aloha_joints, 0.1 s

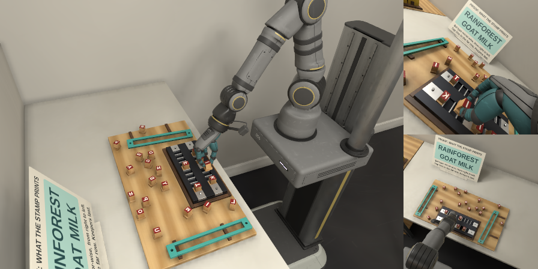R joints 49 9 49 140 2 2 -1, 414 32 77, -9 13 -99, 100 -1 -9, 6, tips 13 25 104, 14 51 105, 6 37 53. Torso joints 581. Base. Camera 732 646 754, -34 -70 -63, -92 40 5
[0.863, 0.161, 0.861, 2.437, 0.039, 0.041, -0.023, 0.08, 0.013, 0.025, 0.104, 0.014, 0.051, 0.105, 0.006, 0.037, 0.053, 0.581, 0.000, 0.000, 0.000]

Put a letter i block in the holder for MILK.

[0.666, 0.194, 0.665, 2.447, 0.018, -0.028, -0.001, 0.00, 0.014, 0.037, 0.100, 0.015, 0.039, 0.100, 0.006, 0.037, 0.053, 0.581, 0.000, 0.000, 0.000]
